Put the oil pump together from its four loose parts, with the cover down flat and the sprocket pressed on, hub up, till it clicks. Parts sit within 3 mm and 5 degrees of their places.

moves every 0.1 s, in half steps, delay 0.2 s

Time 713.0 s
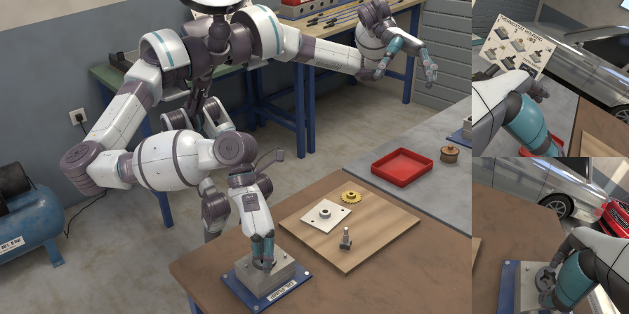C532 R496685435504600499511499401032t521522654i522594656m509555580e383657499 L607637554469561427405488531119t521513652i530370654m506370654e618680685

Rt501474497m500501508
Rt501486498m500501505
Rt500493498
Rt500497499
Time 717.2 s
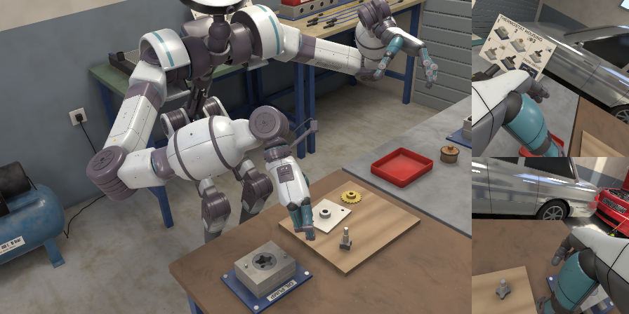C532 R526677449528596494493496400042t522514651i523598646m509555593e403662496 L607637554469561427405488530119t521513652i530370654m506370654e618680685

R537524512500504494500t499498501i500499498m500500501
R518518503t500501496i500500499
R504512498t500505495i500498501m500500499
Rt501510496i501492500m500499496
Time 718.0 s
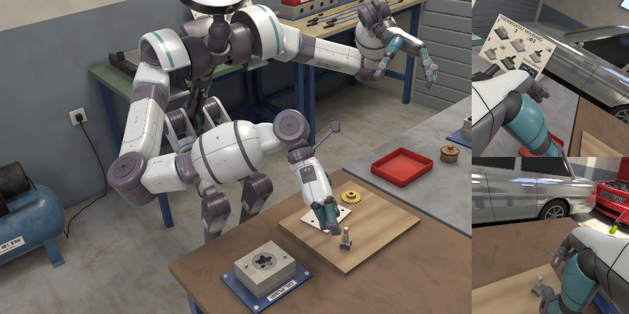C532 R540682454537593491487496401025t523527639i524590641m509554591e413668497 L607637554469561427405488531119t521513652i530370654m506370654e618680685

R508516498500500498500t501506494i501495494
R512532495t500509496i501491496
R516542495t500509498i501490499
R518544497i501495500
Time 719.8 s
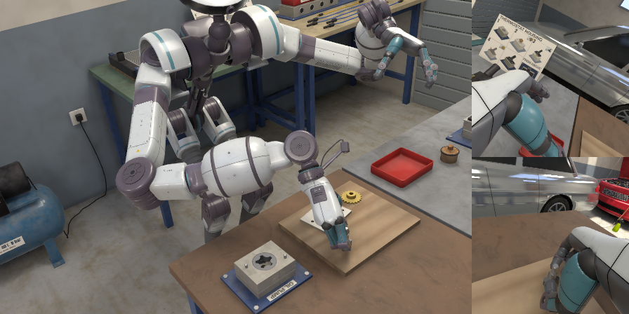C532 R546696453538592491487496401010t524537633i526579636m509555593e417673498 L607637554469561427405488531119t521513652i530370654m506370654e618680685

Rt500502500i500495500
Rt500502500i500495500
Rt500503500i500495500
Rt500500499i500499499
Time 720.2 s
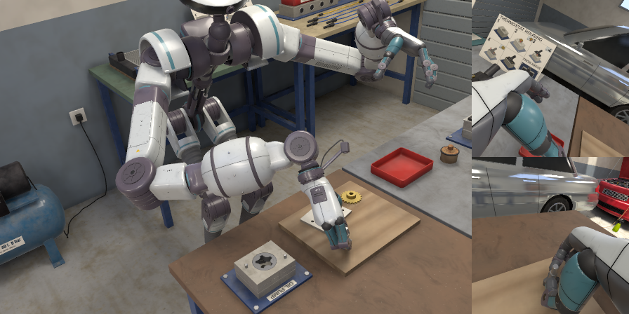C532 R546696453538592491487496401004t524540634i527573636m509555593e417673498 L607637554469561427405488531119t521513652i530370654m506370654e618680685

Rt501503498i501497498m500500498
Rt501506497i501494496m500499496
Rt501508497i501493496
Rm500500496
R500492500t501508497i502492497m500500496
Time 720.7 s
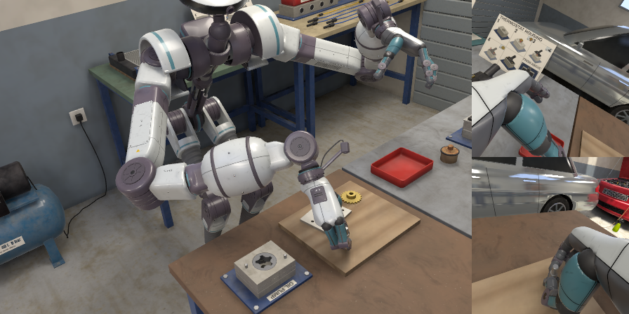C532 R546697453538592491487496401002t524541633i527571635m509554591e417673498 L607637554469561427405488531119t521513652i530370654m506370654e618680685

R498480502m500500496
R494462500500502498500m500500496
R484450495500506500500t501508497i501492496m500500496
R461442486500514500500
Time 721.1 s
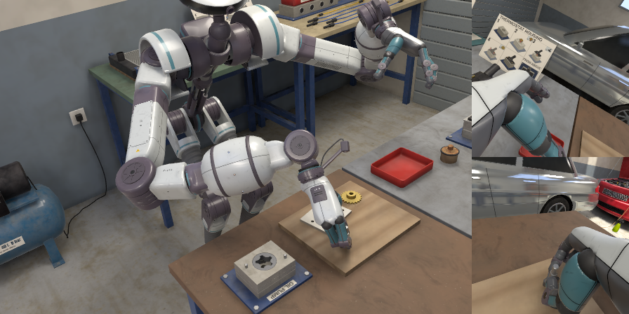C532 R546695453538592491487496401000t524541633i528570635m509554586e417673498 L607637554469561427405488531119t521513652i530370654m506370654e618680685

R437444477500520500500m500500496e474480495
R416454470500526500500e454468492
R404464467500530502500e443448489
R398472465500532502500m500502498e435434489
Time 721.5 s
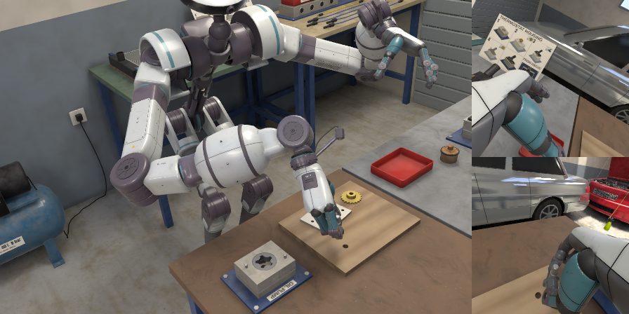C532 R539684450537592488478496403000t524541633i528570636m509554582e414668497 L607637554469561427406488531119t521513652i530370654m506370654e618680685

R398478463500532502500e436442495
R396486463502532502500e438444499
R398494465502530502500e438462505
R408502467500526502500e448482509
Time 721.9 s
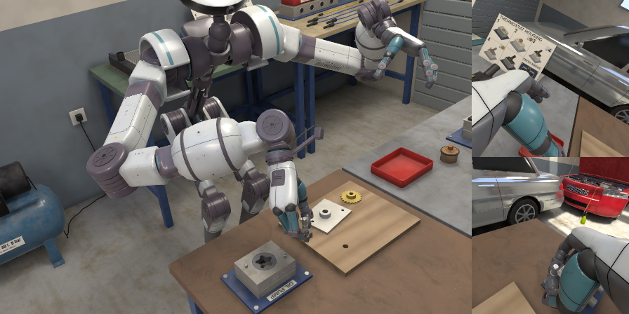C532 R518678442534592479457495410001t524541633i528570636m509556579e400657495 L607637554469560427406488531119t521513652i530370654m506370654e618680685

R427510474500518502500
R451516482500512502500
R474520491500506502500
R490520497
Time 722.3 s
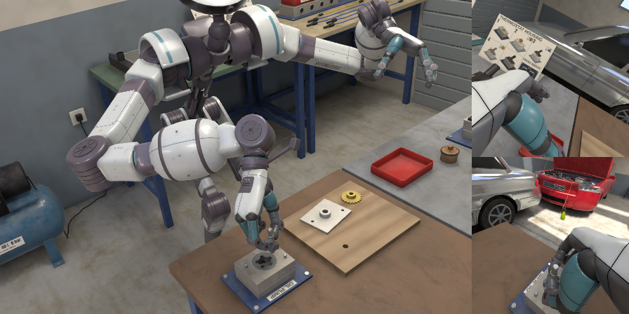C532 R499678435529592474441496419002t524541633i528570636m509556578e389652497 L607637554469561427406488531119t521513652i530370654m506370654e618680685

R498516498
R500512500500502500500
R500508502
R500504502
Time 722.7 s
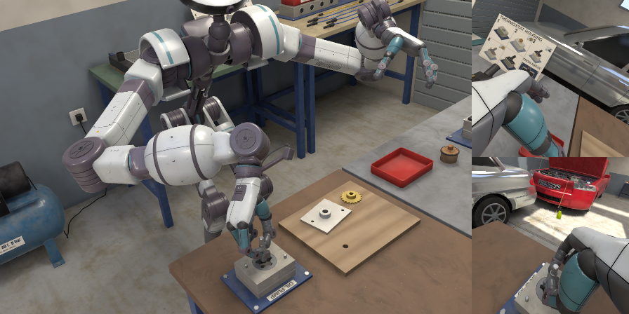C532 R495682434528592473439495421002t524541633i528570636m509556578e387654498 L607637554469561427405488531119t521513652i530370654m506370654e618680685

hold
R500500500
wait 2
R500504502502508502500e512484493
R498506502502516504500e521472489
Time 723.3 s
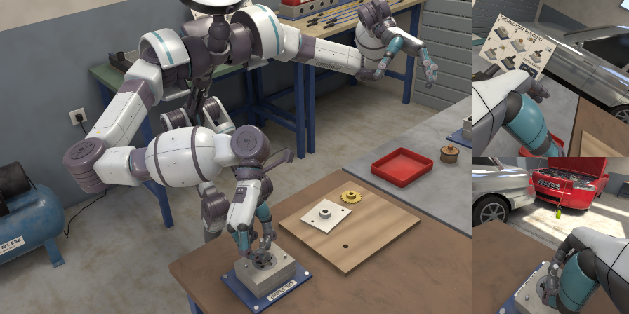C532 R495683434528592473438496421002t524541633i528570636m509556578e387654498 L607637554469561427405488531119t521513652i530370654m506370654e618680685

R500506502
R500508500500506502500e504482496
R498510500500502500500e498482498
R498508500t503508497e498482498
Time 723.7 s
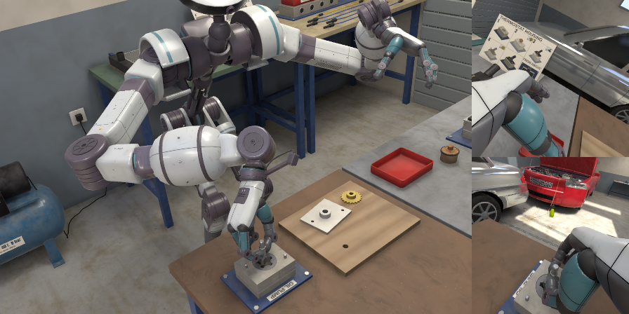C532 R495685434524593472433495426002t524541633i528570636m509556578e389651496 L607637554469561427405488530119t521513652i530370654m506370654e618680685

R498508500
R500510500
R500508500
R500510500
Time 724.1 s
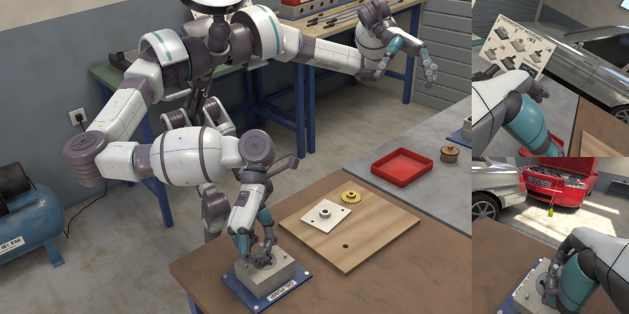C532 R495687434524593472432495427002t525541633i528570636m509556578e389648496 L607637554469561427405488531119t521513652i530370654m506370654e618680685

R500510500
R500510500
R500510500
R500508500
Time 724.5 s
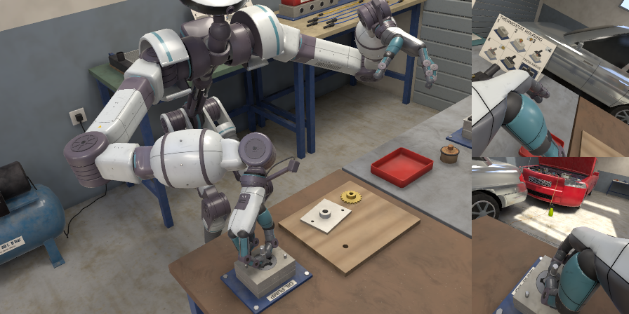C532 R495689434524593472432495426002t525541633i528570636m509556578e389649496 L607637554469561427405488531119t521513652i530370654m506370654e618680685

R500506500
R500504500
hold
hold
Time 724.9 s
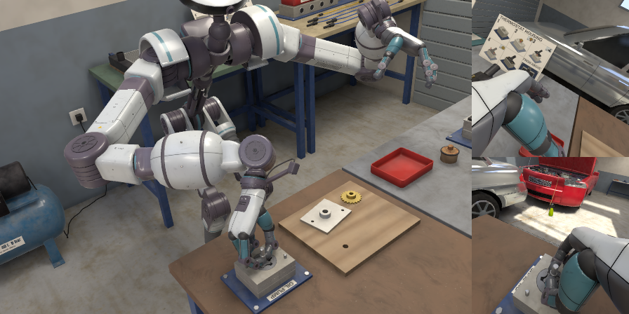C532 R495690434524593472432495426002t525541633i528570635m509556578e389650496 L607637554469561427405488531119t521513652i530370654m506370654e618680685

R500502500t500504499i500496498
R500498500t501500500i500499500
Rt500499500i500501500
R500496500
R498490502t500499500i500501500
R496480508500498500500i500501500
R497462520500494500500t500495500i499505499m500500501
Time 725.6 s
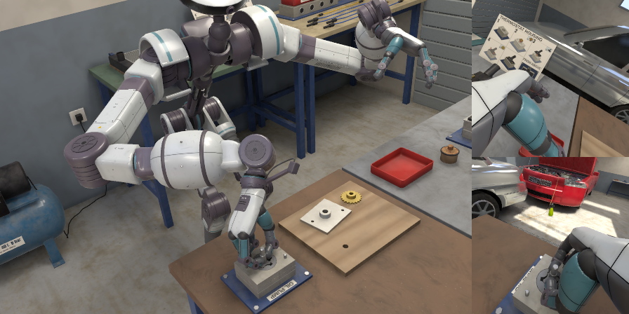C532 R495690434524593472432495426004t525539633i527572636m509556578e389649496 L607637554469561427405488531119t521513652i530370654m506370654e618680685

R502446536500490500500t500492501i499512499m500499506
R519442557500486500500t500490501i498516498m500500507
R540452576502482500500t499489501i498513500m500500507
R558474583502478500500m500500507
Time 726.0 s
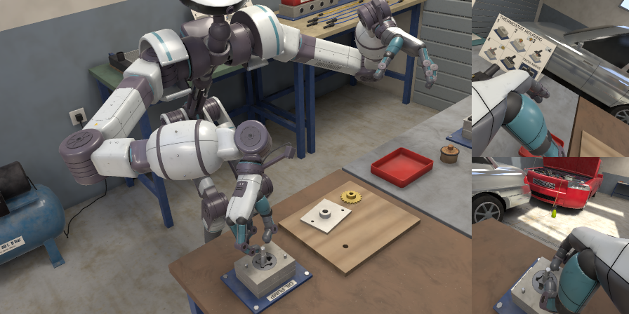C532 R495681440526593473436495423014t525534634i526580635m509555582e386647497 L607637554469561427406488531119t521513652i530370654m506370654e618680685

R566494585502476500500t499497499m500499506
R572508582502476498500t500501499m500499505
R574516578502476498500m500499503
R576524574502476498500
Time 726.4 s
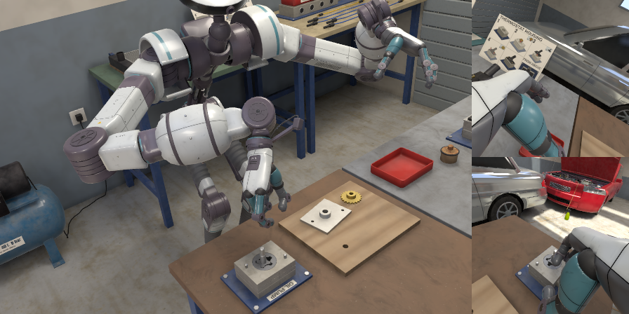C532 R507676458530593478449495414027t524525634i525590635m509555591e390645495 L607637554469561427405488531119t521513652i530370654m506370654e618680685

R576532572502476500500
R574538568502478500500
R571540561500480498500e548516496
R560542545500484498500
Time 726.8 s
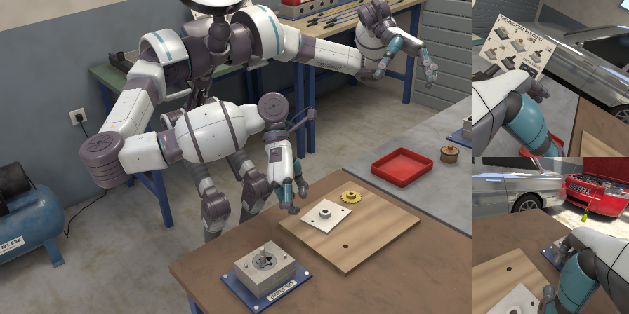C532 R523682474533593484465496406025t524527634i525590635m509554593e400649494 L607637554469561427405489531119t521513652i530370654m506370654e618680685

R546542530500490498500
R527534515502494498500
R514524503
R504512498
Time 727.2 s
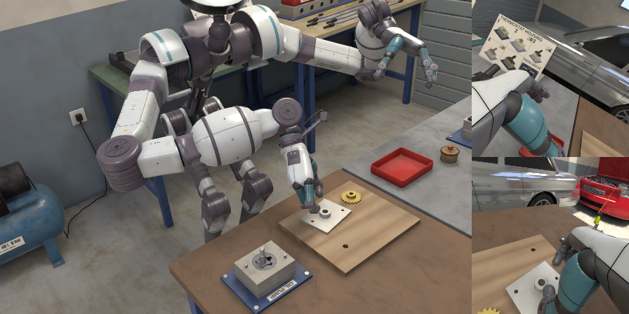C532 R535691482535593487474496404025t524527634i525590635m509554593e410652493 L607637554469561427405488530119t521513652i530370654m506370654e618680685

hold
hold
hold
R504504500498500500500
